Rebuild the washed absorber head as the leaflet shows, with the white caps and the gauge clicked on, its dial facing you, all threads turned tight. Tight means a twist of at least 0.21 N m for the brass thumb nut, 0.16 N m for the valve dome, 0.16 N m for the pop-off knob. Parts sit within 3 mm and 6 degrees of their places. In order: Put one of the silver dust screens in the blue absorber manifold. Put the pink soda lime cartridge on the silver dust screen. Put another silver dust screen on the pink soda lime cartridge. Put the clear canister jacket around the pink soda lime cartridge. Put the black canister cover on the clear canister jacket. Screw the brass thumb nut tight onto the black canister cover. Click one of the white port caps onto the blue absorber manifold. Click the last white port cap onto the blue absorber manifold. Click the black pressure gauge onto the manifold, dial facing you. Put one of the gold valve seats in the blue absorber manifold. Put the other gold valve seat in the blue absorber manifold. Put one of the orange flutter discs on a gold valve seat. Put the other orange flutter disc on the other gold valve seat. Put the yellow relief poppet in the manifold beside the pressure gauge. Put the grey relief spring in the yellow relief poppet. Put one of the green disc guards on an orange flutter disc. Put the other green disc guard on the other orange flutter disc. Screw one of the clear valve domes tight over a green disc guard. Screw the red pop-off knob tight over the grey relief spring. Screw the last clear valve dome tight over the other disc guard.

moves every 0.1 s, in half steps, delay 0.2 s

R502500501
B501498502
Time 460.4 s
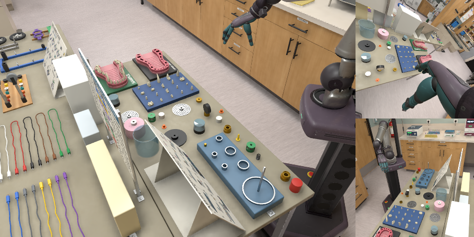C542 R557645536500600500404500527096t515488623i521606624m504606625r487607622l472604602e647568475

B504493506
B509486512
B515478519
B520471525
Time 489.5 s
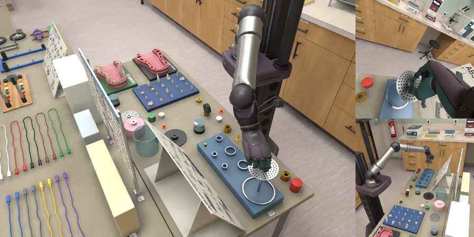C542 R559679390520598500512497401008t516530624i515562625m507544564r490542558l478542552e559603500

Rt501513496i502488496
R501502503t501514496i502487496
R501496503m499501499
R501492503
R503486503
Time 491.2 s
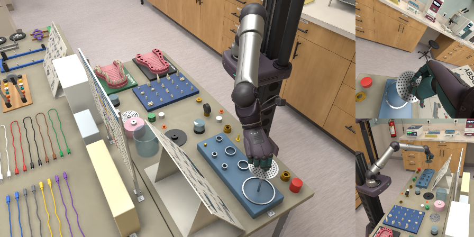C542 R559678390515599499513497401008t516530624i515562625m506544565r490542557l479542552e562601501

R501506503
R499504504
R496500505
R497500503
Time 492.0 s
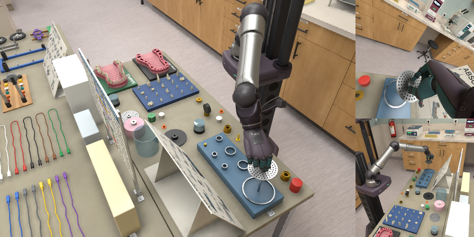C542 R558679390515599499512497401008t516530624i515562625m506544565r490542557l479542552e561602501

R509500506
R505500509
R503500510
R498500510t501507498i501493498
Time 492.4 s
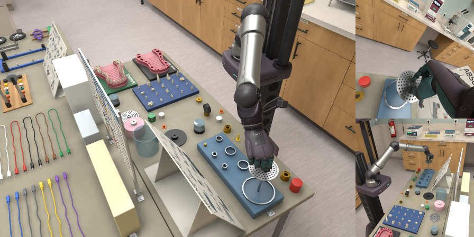C542 R559679390515599499512497401008t516530624i515562625m506544565r490542557l479542552e562602501

Rt501509498i501491498m500501499
R494500504t502510498i502490497r500501499
R496498500t501511497i502488496l500500499
Rt501512496i502486495m500500499
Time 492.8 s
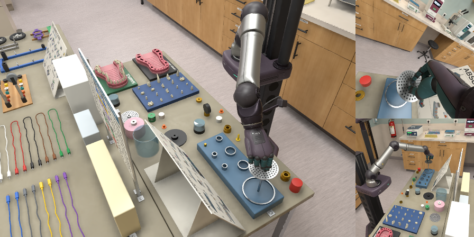C542 R559679391515599499513497401007t516531624i515562626m506545564r490542557l479542552e562601501

R503500499t501513496
R504502501t500509497i501491497r500500499
R504504501t500505499i501495499
Rt500507499m500500501r500500501l500500501
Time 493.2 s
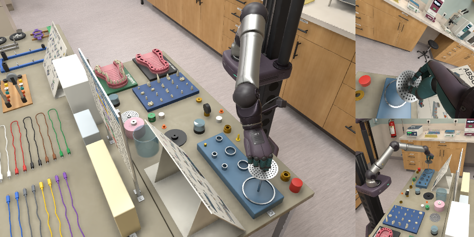C542 R559679391515599499512497401007t516531624i515561625m506545563r490543556l478542551e562602501

Rt500508498i501493498r500500501
Rt500510497i501492497
Rt500511497i501490497m500500499r500500499
Rt501513496i502489496l500500499
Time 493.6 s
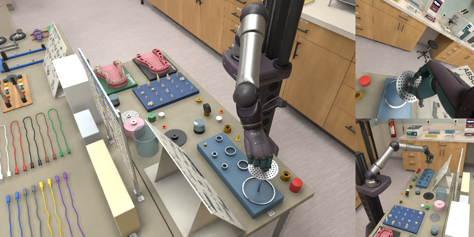C542 R559679391515599499512497401008t516530624i516561625m506545564r490543557l478542552e561602501

Rt501514496i502488496
R503502503
R503496503
R503492503
R503486503
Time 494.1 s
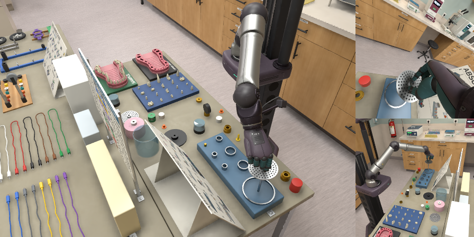C542 R559679391515599499512497401007t516530624i516561625m506545563r490543556l478542551e562602501

R501484503t501512497i502490497
Rt501507498i501494499
Rt500506499i500496499m500500501l501500501
Ri500495499m500500502r500500501
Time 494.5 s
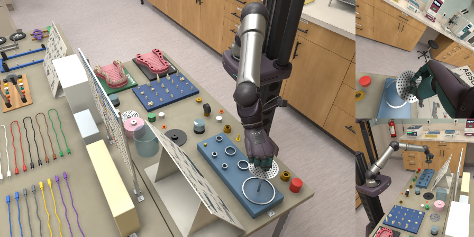C542 R559678391515599499512497401008t516531624i516562625m506545563r490543556l478542551e562601501

hold
Ri501494498r500500501
R503498503
R508498507500500504500
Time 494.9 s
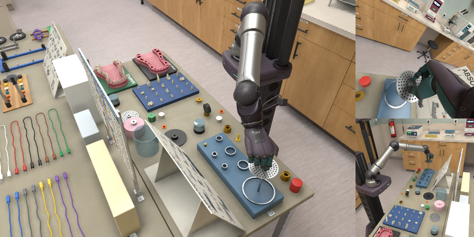C542 R559678391515599499512497401008t516531624i515562626m506545564r490543557l478541552e562601501

R513500510502500507500
R513500510
R509502506500500504500
R503502503
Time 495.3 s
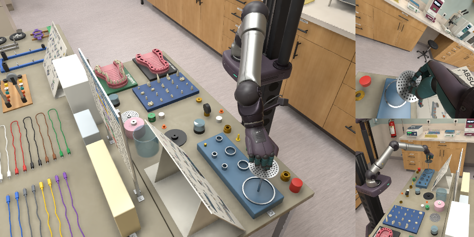C542 R560678391512599499513498401008t516531624i515562625m506545564r490543557l478541552e564600502

R501504503
R501506503
R503508503
R500508504
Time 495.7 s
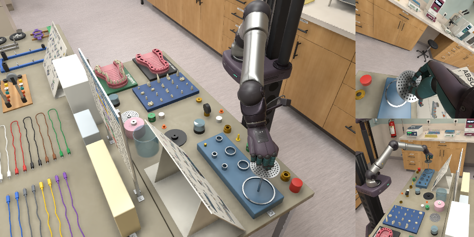C542 R560679391511599499513498401008t516531624i515562625m506545564r490543557l478541552e564600502

R500506504
R500504504
hold
hold
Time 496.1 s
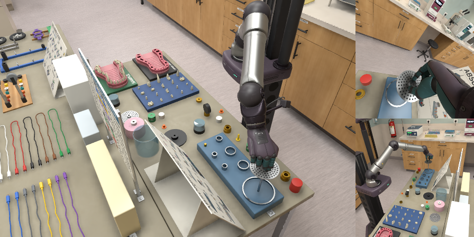C542 R560680392511599499513498401008t516531624i515562625m506545564r490543557l478541552e564601501

hold
R501512503
R501528503
R501546503
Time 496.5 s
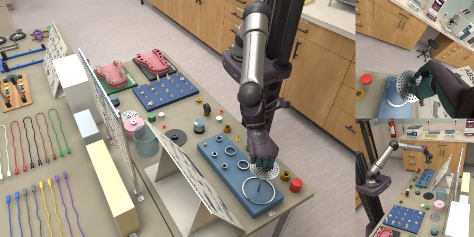C542 R560681392511599499513498401008t516531624i515562625m506545564r490543557l478541552e564601501

R501556503
R501562503
R501568503e496532477
R501572503
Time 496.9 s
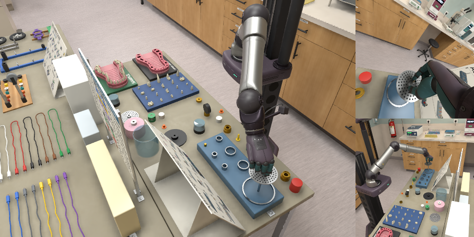C542 R560689392511599500513498401008t516531624i515562625m506545564r490543557l478541552e562604499

R501572503
R501570503
R501566503
R501560503
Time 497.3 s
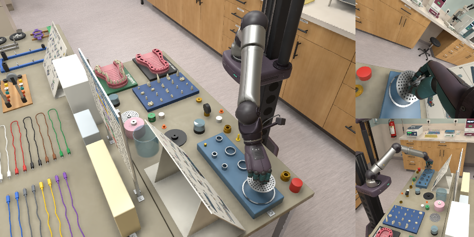C542 R560703391511599500513498401008t516531624i515562625m506545564r490543557l478541552e561609496

R501556503
R502564507t500508497i501493498l500500501
R505572510t499510497i501493498l501500500
R513558510t500511497i501492498m500500499r500500499l500500499
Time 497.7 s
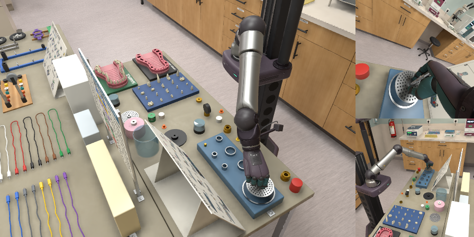C542 R559710391512599501512499401005t516532624i516560624m506545564r490543557l478541552e559613494

Ri502489497
Rt502510497i502488496
Rt502511497
Rt502512497i502487496
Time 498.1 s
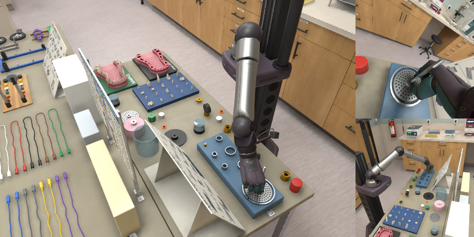C542 R559714391513599500512498401004t515533624i516559625m506545563r490543556l478541551e557616493

hold
Rt501506498i501494498
R515502506t500500499i500500499
R515500506t500498500i500502500
Rt500496500i500504500
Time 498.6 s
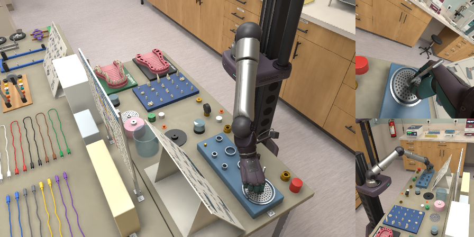C542 R559714391513599500512498401005t515532624i516560625m506545563r490543556l478541551e557616493

R515488506t501491500i500509500m500500502r500499502l500499501
R515466506i499509500m500499505r500499504l501497503
R515430506t500495501m500499503l501498505
R513390505m500499507r500497504
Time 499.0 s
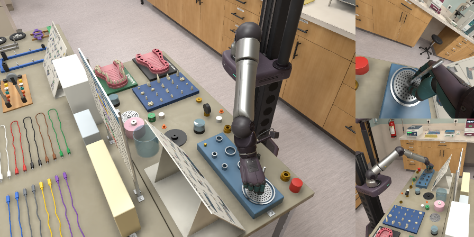C542 R559713391514599501512499401017t515524624i515568625m506544566r490542558l478540552e557615493

R513362505m500500506r500498504
R514348503m500500502l500500502e543438534
R503372503m500500502r500500502e537452527
R499418502m500500502r500500502l500500502
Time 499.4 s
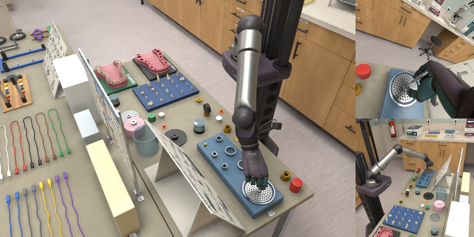C542 R561697392513599500513498401020t515522625i515571625m506543572r490539563l479539556e561606498

hold
R501488503r500501501l501500502
Rr500501501
hold
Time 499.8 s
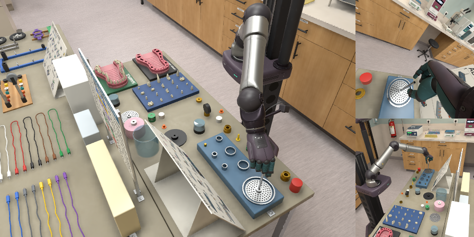C542 R561684392511599500513498401020t515522625i515571625m507543574r490540565l479539559e564602500

Ri500501501
Rt500496501i501505502m499500505
Rt500486501i500516502m499505523
Rt500475500i503524500m498529544
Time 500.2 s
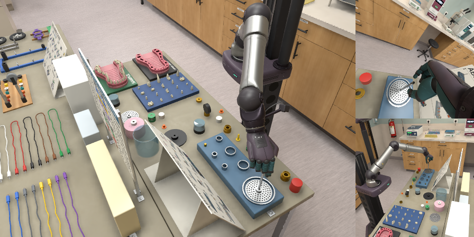C542 R561684392511599499513498401022t515521625i515574626m506543575r490540566l479539560e564602500

Rt500472498i506524498m498552543
Rt500479497i506518497m500550524
Ri506509498m503535506
Rm502516500
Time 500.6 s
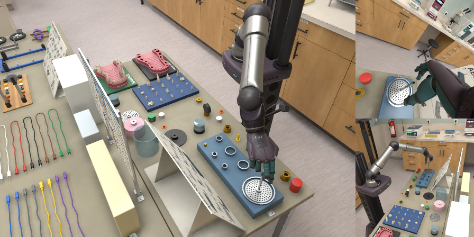C542 R560684392511599499513498401090t515491624i520602625m504590626r490540566l479539560e564602500

hold
R498498506t500505501i500495501m500494499
R485498518500502500500t500512502i500488501m500489500
R466500536500504500500t500515501i500487501m500488500
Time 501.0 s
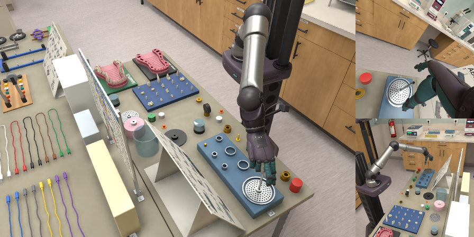C542 R560684392511599499513498401096t515489623i524604625m506604625r490540566l479539560e564602500

R444502560501508503500t500512500i500489500m500488500
R425506580501512503500t500509500i500489500m500488500
R411506594501516503500t500512500i500490500m500488500
R404508602501518503500t500512500i500490500m500489500
